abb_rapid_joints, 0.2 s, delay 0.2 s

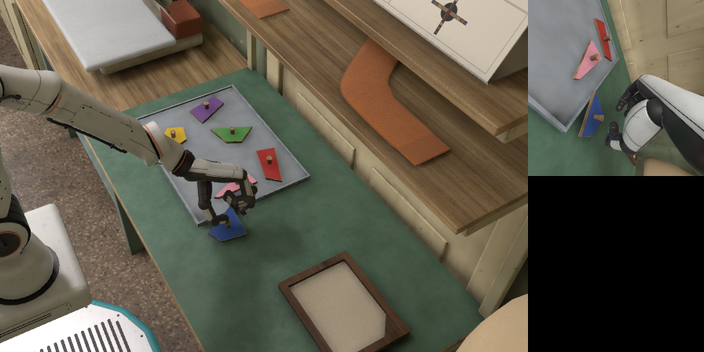R joints -3 5 136 89 -31 -96, 563 -105 856, 5 -58 -82, 100 6 1, 15, tips 24 41 155, 24 93 157, 9 61 105, -14 57 93, -30 55 84. Torso joints 435. Camera 197 -930 1980, 32 60 -73, 88 -47 0
MoveAbsJ [-2.6,4.9,135.9,89.3,-31.3,-96.3], vmax, fine, tool0;
g_MoveTo 15.0;
Set_thumb [23.9,40.7,154.8];
Set_index [24.2,92.5,156.9];
Set_middle [8.5,61.4,104.8];
Set_ring [-13.7,57.1,93.4];
Set_little [-30.3,55.3,84.3];
Set_torso [434.7];

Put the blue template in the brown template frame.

MoveAbsJ [-6.9,7.4,133.3,105.3,-40.9,-94.8], vmax, fine, tool0;
g_MoveTo 14.7;
Set_thumb [24.0,40.7,154.8];
Set_index [24.4,92.0,156.7];
Set_middle [8.4,61.4,105.0];
Set_ring [-13.7,57.1,93.5];
Set_little [-30.0,55.4,84.3];
